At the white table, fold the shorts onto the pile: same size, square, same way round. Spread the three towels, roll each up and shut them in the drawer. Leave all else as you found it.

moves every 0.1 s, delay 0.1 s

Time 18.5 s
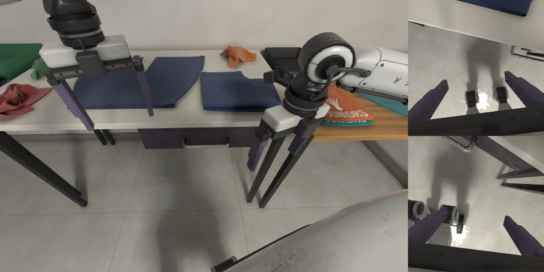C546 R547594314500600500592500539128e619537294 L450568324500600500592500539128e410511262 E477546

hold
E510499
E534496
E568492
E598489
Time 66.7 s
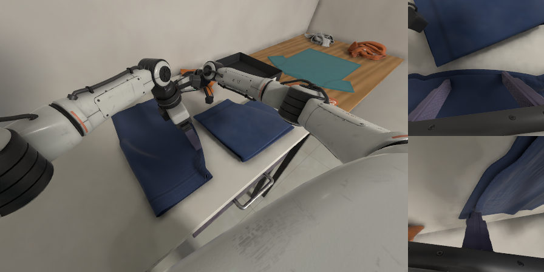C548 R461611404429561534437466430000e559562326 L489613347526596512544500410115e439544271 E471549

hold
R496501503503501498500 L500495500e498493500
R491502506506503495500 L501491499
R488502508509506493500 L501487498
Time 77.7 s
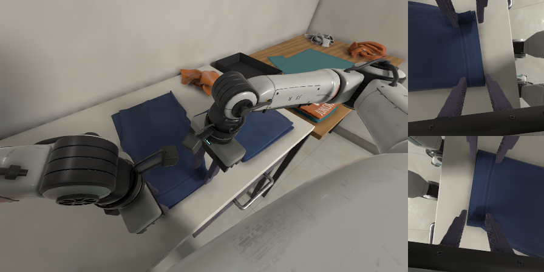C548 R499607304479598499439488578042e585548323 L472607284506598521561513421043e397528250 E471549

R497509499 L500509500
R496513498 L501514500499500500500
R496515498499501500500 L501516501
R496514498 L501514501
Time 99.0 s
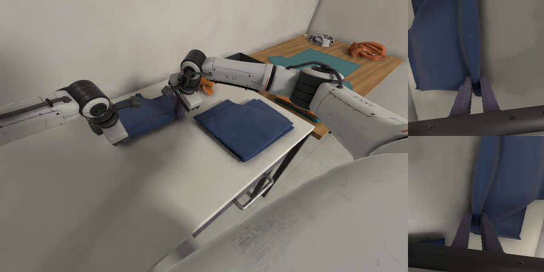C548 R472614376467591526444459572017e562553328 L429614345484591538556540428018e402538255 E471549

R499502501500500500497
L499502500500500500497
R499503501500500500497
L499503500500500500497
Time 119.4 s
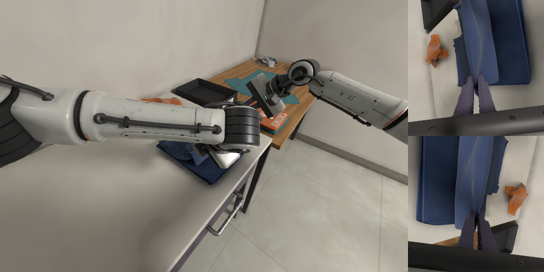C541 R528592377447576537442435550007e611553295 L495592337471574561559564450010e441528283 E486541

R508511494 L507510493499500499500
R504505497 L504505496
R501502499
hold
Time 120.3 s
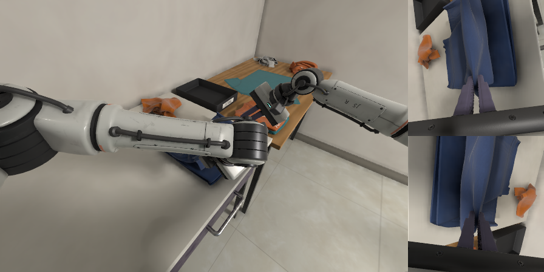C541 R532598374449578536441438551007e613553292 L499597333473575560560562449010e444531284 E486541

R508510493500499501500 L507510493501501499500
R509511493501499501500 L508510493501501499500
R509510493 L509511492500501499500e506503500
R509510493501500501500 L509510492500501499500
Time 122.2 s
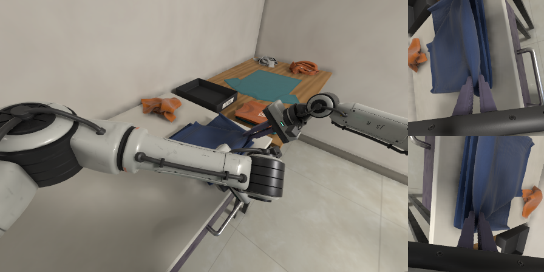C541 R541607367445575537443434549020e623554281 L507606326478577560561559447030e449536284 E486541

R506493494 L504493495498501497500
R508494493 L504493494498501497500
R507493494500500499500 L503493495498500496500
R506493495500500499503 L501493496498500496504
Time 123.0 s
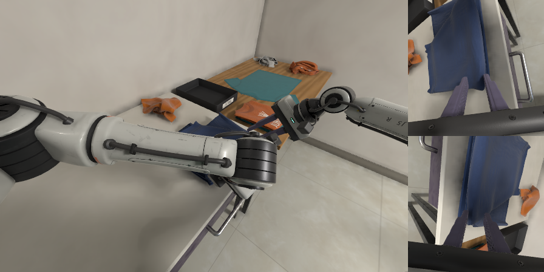C541 R546601363446575537443434549035e626550277 L508600322487581557566550443035e443534284 E486541

R504490497499500499500 L497491497499501496500
R503489497 L498491497499501497500
R503489498 L498490497498501497500e491494499
R503490498499500499500 L497490496498501497500e489492498
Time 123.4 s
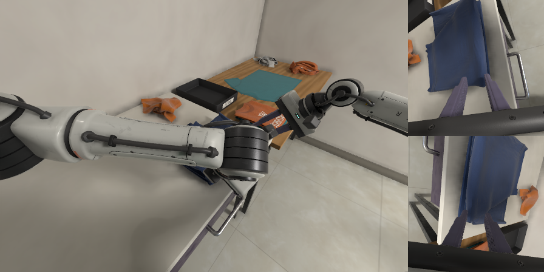C541 R547597362447576537442436550038e627549276 L508596321492583555568545442038e438533284 E486541

R501493499e500497501 L497494498499500498500e492496499
hold
hold
L500501500500500500500
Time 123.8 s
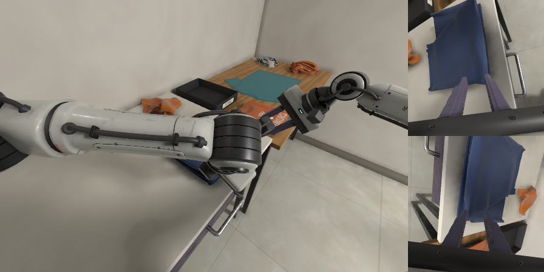C541 R548594361447577536441436550038e627547276 L507594320495584553569542440038e435532283 E486541

L499499499
L492493495498500499500
L482485491496499498500
L473478487495499497500
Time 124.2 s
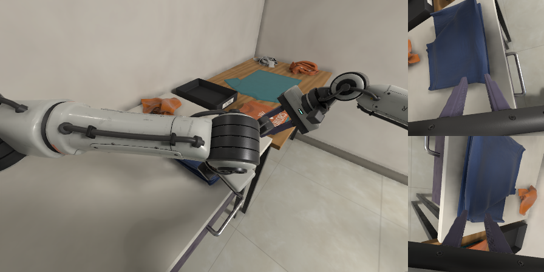C541 R548594361447577536441436550038e627547276 L504592319496585552569540440038e430531282 E486541

L467475484494499496500
L464476483493498497500
L463480482493498497503
L463486482493499497500
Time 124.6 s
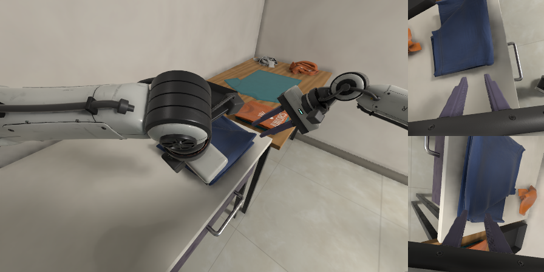C541 R548594361447577536441436550038e627547276 L492583313499589545572532438038e418528279 E486541

L461491481492499498507
L461494481491499500500e467498480
L461495481490499501510
L460496481490499501500
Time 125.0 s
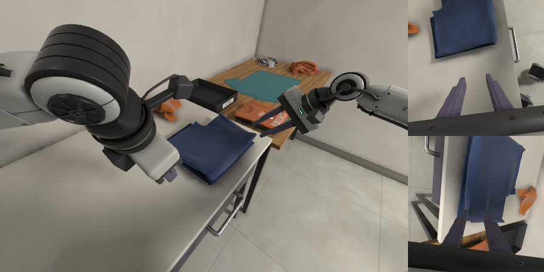C541 R548594361447577536441436550038e627547276 L476578304502594535574522436045e401528270 E486541

R500500500 L459497481491499500503
L459497481491499500500
L459497481490499501504
L458498481490499501500e476500471
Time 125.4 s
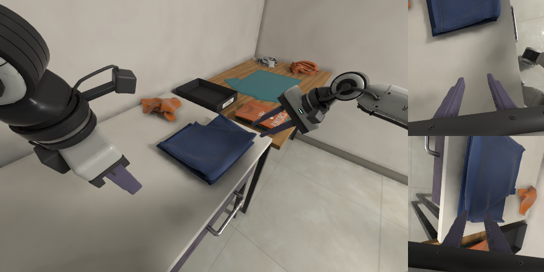C541 R548594361447577536441436550038e627547276 L456576295502598520575512435056e385530256 E486541

L457499481491499501503e475493465
L456499480491499501500e478495465
L458499480491499501500e481502468
L465499484493499501500
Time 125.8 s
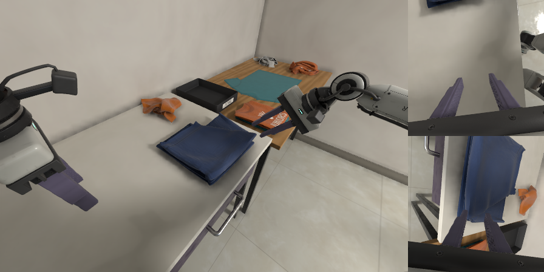C541 R548594361447577536441436550038e627547276 L439575288501600508575505434058e377529245 E486541

L474499489495499501500
L487500494
hold
L500500501499500500500
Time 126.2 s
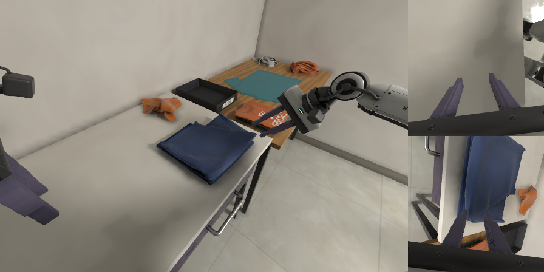C541 R548594361447577536441436550038e627547276 L428575282501600500576500435058e373530236 E486541

L500500501
hold
L502500500
L512500504503500500500
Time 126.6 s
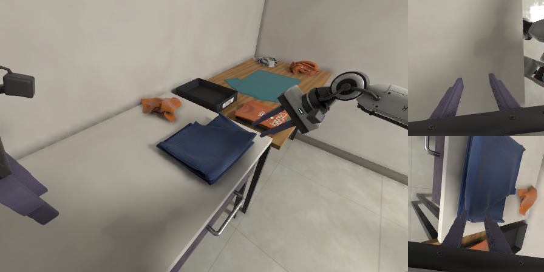C541 R548594361447577536441436550038e627547276 L428575282501600500576499435058e373530237 E486541

R500500500500500501500 L524500510505500500500
R500500500501500501500 L535501514507501501500
R501501500 L542502517508501500500
R501501499501500501500 L545503518509501500500e520493531
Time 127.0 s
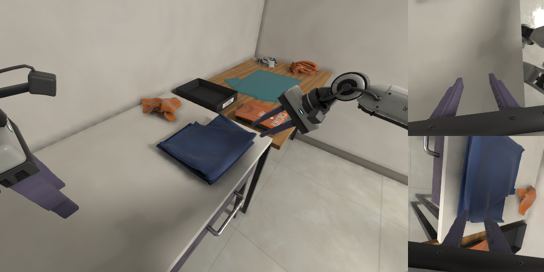C541 R548594361447576536442436550038e627547276 L437575286500600506576504435058e376529243 E486541

R500501499 L544504518510501500500e523491530
R500501500 L544504518510501500500
R500501500500500501500 L543504518509501499500
L542505519509501499500
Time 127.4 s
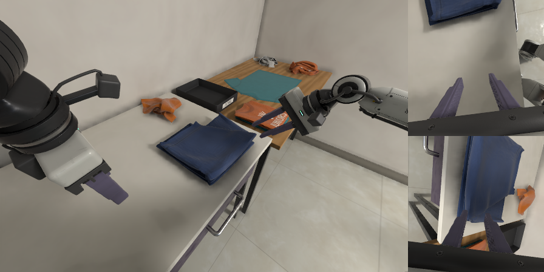C541 R548594361446576537442435549038e628547275 L459577295499598521575515435058e390526261 E486541

R500501500501500501500 L542506519509501499500
R500501500 L542507518509501499500
R500502500501500501503 L541508518509501500500
R500502500 L540508519509501501500e536495520
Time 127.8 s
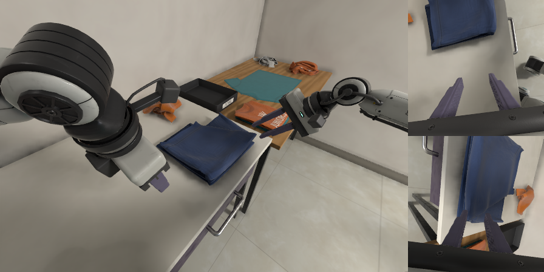C541 R548595361445575538443434549038e628547274 L475580302500595532574522436058e401525269 E486541

R500503500500500500504 L540509519509501502497
R500503501 L539513519509501504500
R500504501 L538518519509501505500
R500505502 L538521519508501506497
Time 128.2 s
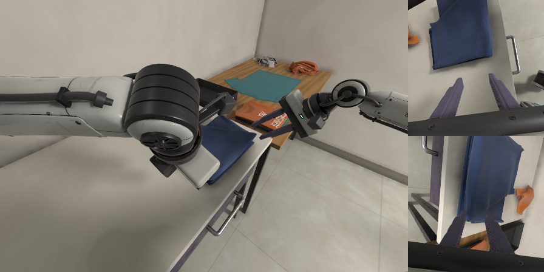C541 R548596361445574538444433548042e628547274 L492584310497590544572533439055e419524278 E486541

R500505502 L536522519508502505500
R500504502 L529519516507501504497
L520514511505501503500
R499501501 L510508505503501502497
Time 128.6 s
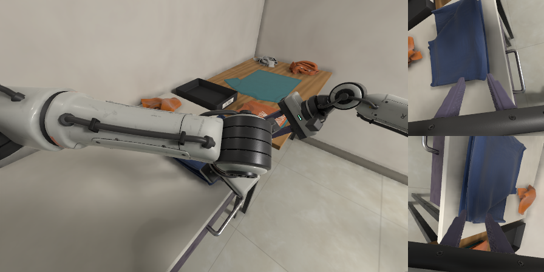C541 R548598362445574538444433548042e628548274 L507593318490584554568545442049e439527283 E486541

hold
R500500500 L499500501500500499500
hold
R500500500500500500503 L500500500
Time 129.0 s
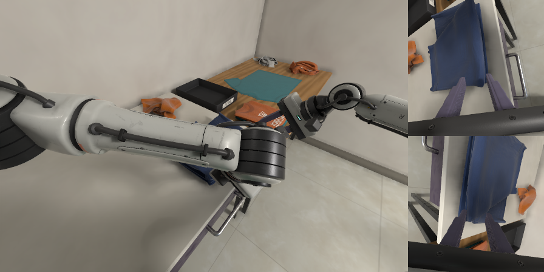C541 R548598362445574538444433548042e628548275 L510595320489582556567548443046e443528283 E486541

R498500500497500497500 L501501501498500499500
R496501501494500494500 L501503503496500497500
R495503502492500491500 L500506505494499496500
R495506502491500489500 L500508505493499495500
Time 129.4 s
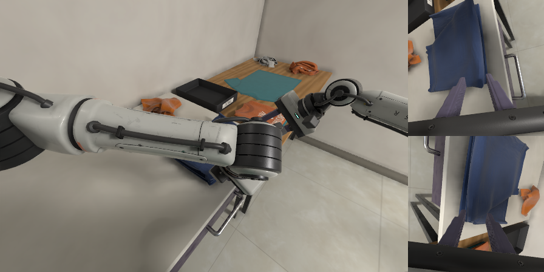C541 R547598363448578535441438551045e626549278 L510595320491584554568544442046e441529283 E486541

R495508502490500488500 L501510504493500494500
R495509503489500487500 L501512504493500494500
R495510503489500487500 L501513505493499494500
R496511502490500488500 L500514505493499494500e492510500
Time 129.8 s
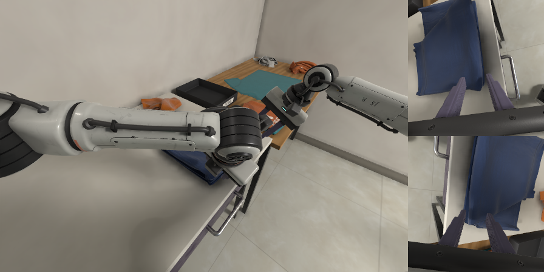C541 R545601363463590522431457559045e616551290 L510600322498590544572532438046e437533284 E486541

R497514502492500490500 L500517504494500495500e490510499
R497516502494500492500e480499516 L499518503496500496500
R498516501495500494500e485497511 L499515503497500497500
R499511502497500496500e490499506 L500511503499500498500
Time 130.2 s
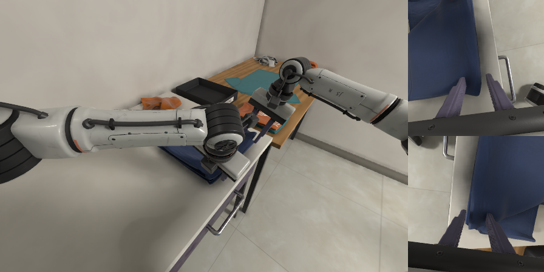C541 R543607364477597509426476563045e605551299 L510606324504593536574521437046e434537283 E486541

R500509500 L500508501499500499500
L500504500
hold
hold
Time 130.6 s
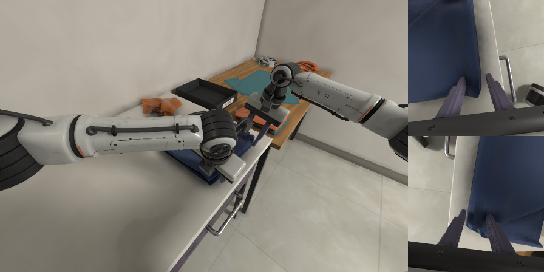C541 R543610365480598507425481564045e602551301 L510609325506593535575519436047e433539284 E486541

R499502502501500500497 L499502500500500500497
R498502503501500501500 L498502501501500501500
R498502503502500502500 L498502503502500502500
R498501503502500503497 L498502503502500503500
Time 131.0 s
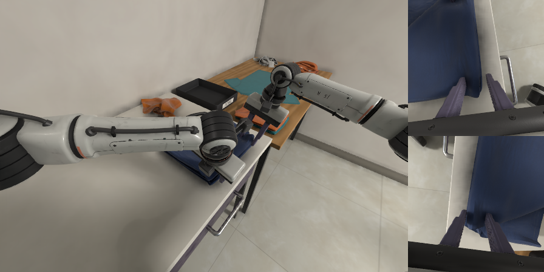C541 R542610365479597509426478563042e603552301 L509610326505593537574522437044e434539284 E486541

R497501503503500503500 L497502502502500503497
R497501503503500504497 L497501503503500503500
R497500503504500504500 L497501503503500504497
R497501503504500505497 L497500503504500505500
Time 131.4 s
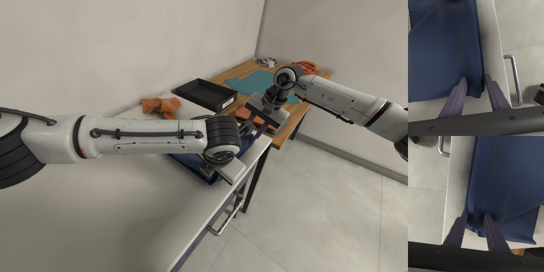C541 R541610366474596513427472562036e605552299 L508610326500591541573528438038e435538284 E486541

R496501503504500505500 L497500503504500505497
R496500503504500505497 L498500502504500505500
R497500502503500504500 L498500502503500503497
R499501501502500503497 L498500501502500502500
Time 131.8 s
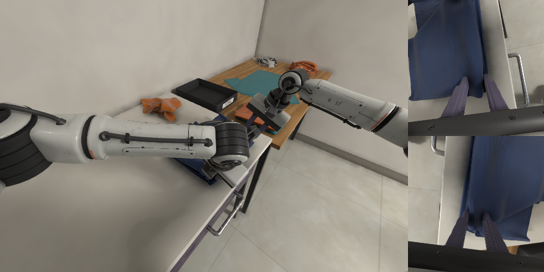C541 R540610367468593518429464560031e608553297 L508610327494589546571536439032e438537284 E486541

R499501501 L499501501500500501497
R499501501500500500497
L500501501500500500497
R500501500500500500497
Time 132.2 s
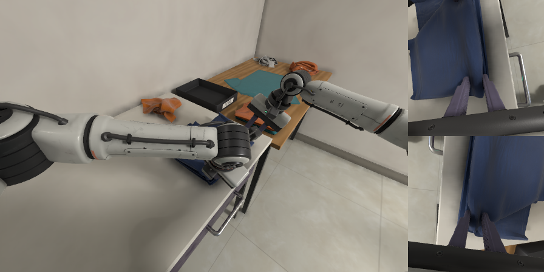C541 R540610367467592519429463560025e609554296 L507609327493589546571537440026e439537284 E486541

L500501500500500500497
R500501500500500500497
L500501500500500500497
R500501501500500500497
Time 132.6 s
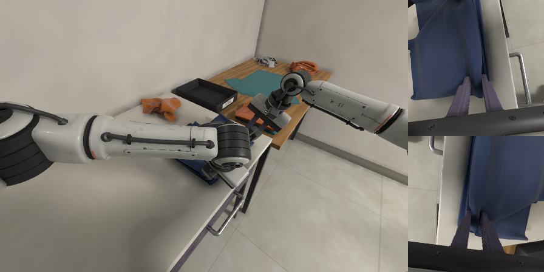C541 R540610367467592519429462560021e609554296 L507609327493588546571537440021e439537284 E486541

L500501500500500500497
R500501501500500500497
L500501500500500500497
R499502500500500500497
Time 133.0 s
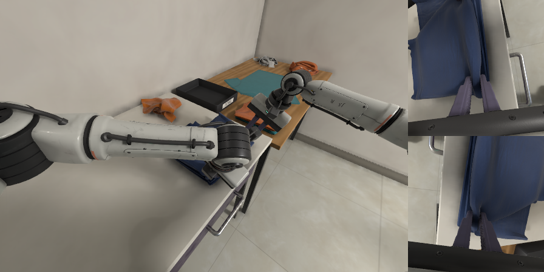C541 R540610367467592519429462560016e609554296 L507609328493588547571538440017e439537284 E486541

L501502500499500500497
R500503500500500500497
L501502499499501499497
R500503500499500500497
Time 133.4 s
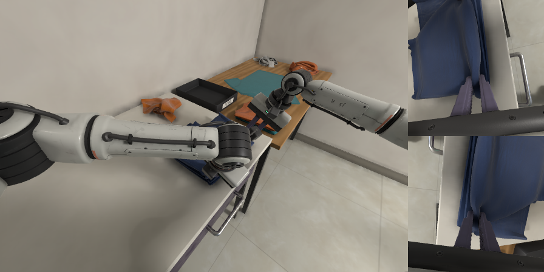C541 R540610368466592519429462560014e609554296 L507609328493588547571537440014e439537284 E486541

L501502499500500500497
hold
L501502499499500500497
R500504500500501499497
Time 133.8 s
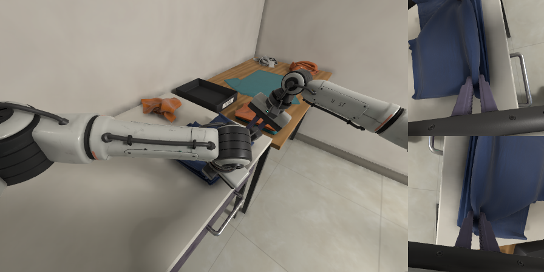C541 R540609368466592519429462560012e609553296 L507609328492588547571538440013e439537284 E486541

hold
R500504500499500500497
R500504500499500500507
R500505500499500499507
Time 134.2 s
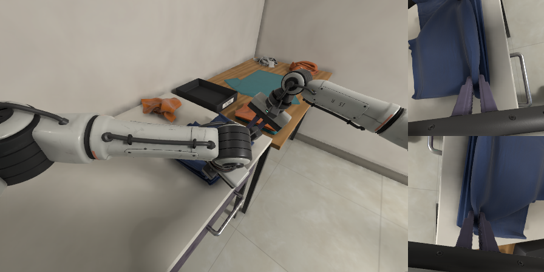C541 R540609368466592519430462560011e609553296 L507609328492588547571538440013e439537284 E486541

hold
hold
hold
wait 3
R497497502501500502500 L497495502500500502500
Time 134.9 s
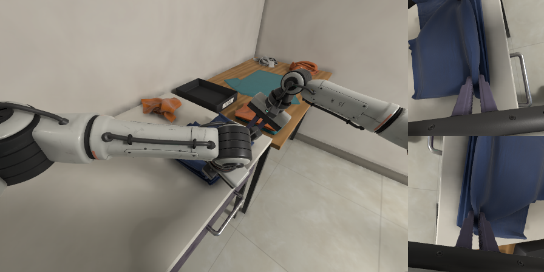C541 R540609368466592519430462560011e609553296 L507609328492588547571538440013e439537284 E486541

R492489505503500504500 L492487505502500504500
R488481508505500505500 L488479509503500507497
R485474511507500507507 L484474511504499508500
R484472513507500507500 L484472513505499507500
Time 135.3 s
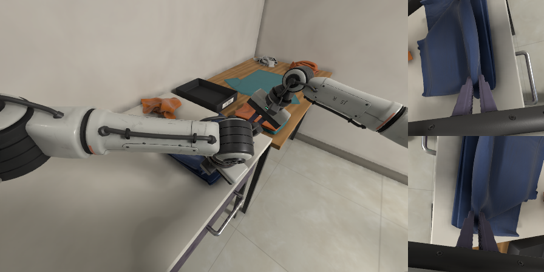C541 R537605369462590523432457559010e609553296 L504604329487586549568544441013e439533284 E486541

R484473514505500506500 L483473514505500506500
R483474515504500505500 L482474515504500506500
R483475515504500505507 L482475515504500506500
R483475515505500505500 L483475516504500505500
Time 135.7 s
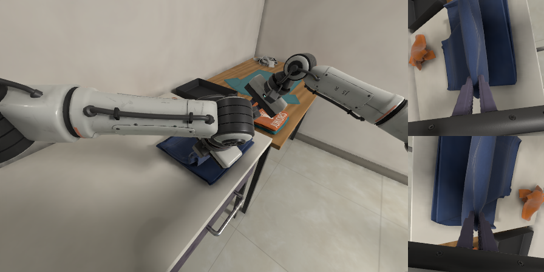C541 R530593375454584529436446555009e607551298 L497592335479581555564554445012e438526283 E486541

R481475516505500505500 L482476516505500505500
R481476517505500505500 L481476516505499505500
R481476516505500505500 L481476516504500505497
R482476516504501505500 L481476516504500505500e493485495
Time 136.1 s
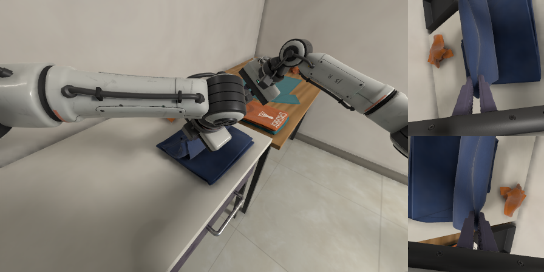C541 R521581383448578535441437550009e600549303 L488580343472575560559563449012e435520281 E486541

R481475516504501505500 L481476516505500505500
R481476516504500504500 L482476516504500504500
R482476516504500504500 L482476516503500503500
R482476516503500504500 L481476516503500503500
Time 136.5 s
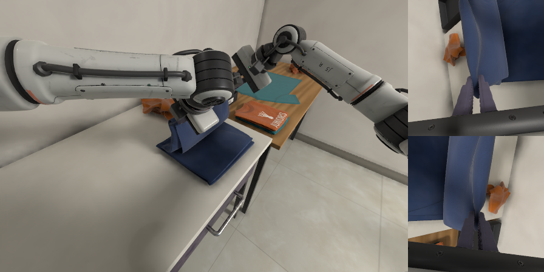C541 R514572389443573539445431547009e595547306 L481571349468570564555569452012e432516279 E486541

R481475516503500503500 L481475516503500503500
R481476516503500503500 L481476516503500503500
R481476516503501503500 L482476516503500503500
R482476517503501503500 L482476516503500503500
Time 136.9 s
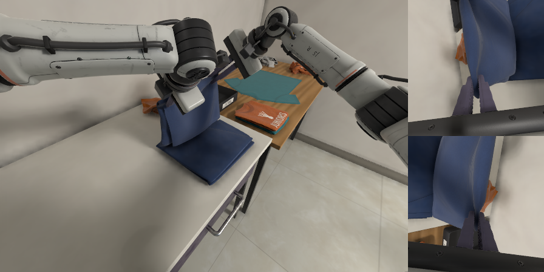C541 R505561396440568541448427544009e586543310 L472561356465566567552573455012e429512277 E486541

R482476516504500503500 L482477516503500503500e496490495
R485481513503500503500 L485482513503500503500
R490486509 L490486509
R495492505 L495493505
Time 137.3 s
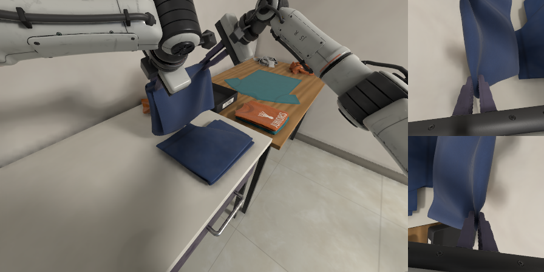C541 R498552402437564544451423542009e576538313 L465552363462562569548577458012e427509276 E486541

L498497501
R500500500501500500500
hold
hold
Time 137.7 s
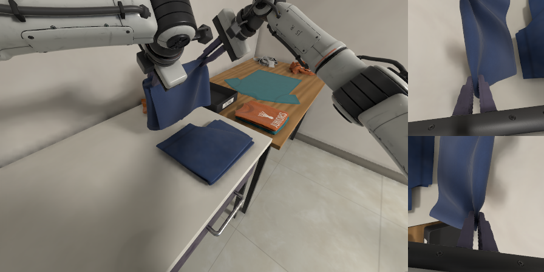C541 R496550403437564544452423541009e573537313 L463550364462561569548577458012e427508275 E486541

hold
hold
hold
hold
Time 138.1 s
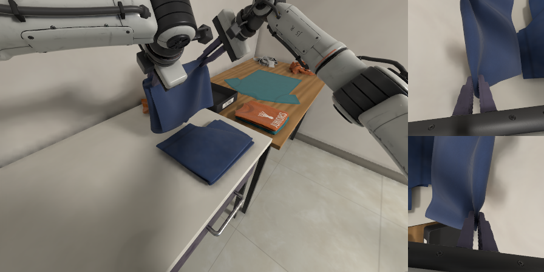C541 R496550403437563545451423541009e573537313 L463550364462561569548577458012e427508275 E486541

hold
hold
hold
hold
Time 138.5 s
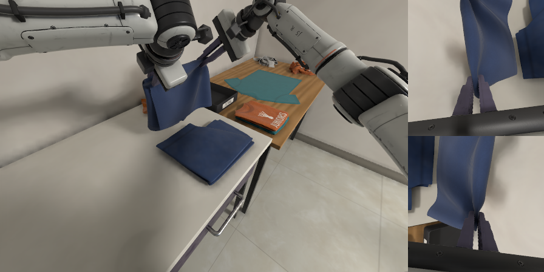C541 R496550403437563544451423541009e573537313 L463550364462561569548577458012e427508275 E486541

hold
hold
hold
hold
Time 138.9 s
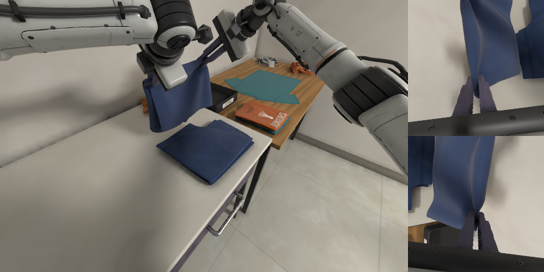C541 R496550403437563544451423541009e573537313 L463550364462561569548577458012e427508275 E486541

hold
hold
hold
hold
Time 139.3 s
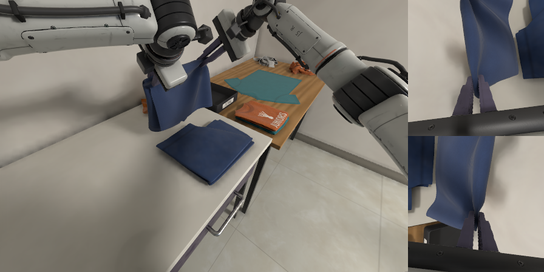C541 R496550403437563545451423541009e573537313 L463550364462561569548577458012e427508275 E486541

hold
hold
hold
hold
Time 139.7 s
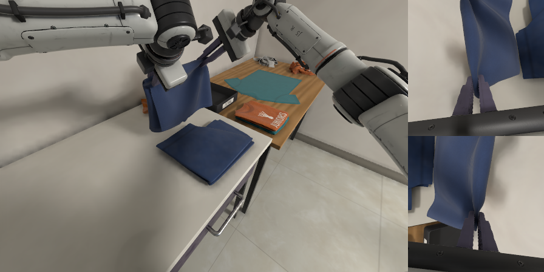C541 R496550403437563545451423541009e573537313 L463550364462561569548577458012e427508275 E486541

hold
hold
hold
hold
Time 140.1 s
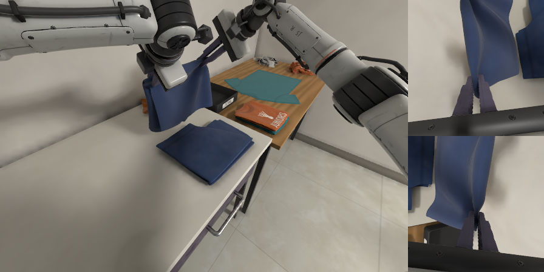C541 R496550403437563545451423541009e573537313 L463550364462561569548577458012e427508275 E486541

hold
hold
hold
hold
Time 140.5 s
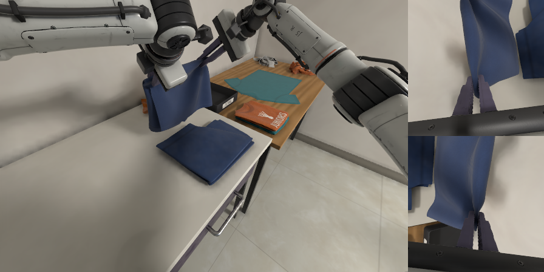C541 R496550403437563544451423541009e573537313 L463550364462561569548577458012e427508275 E486541

hold
hold
hold
hold
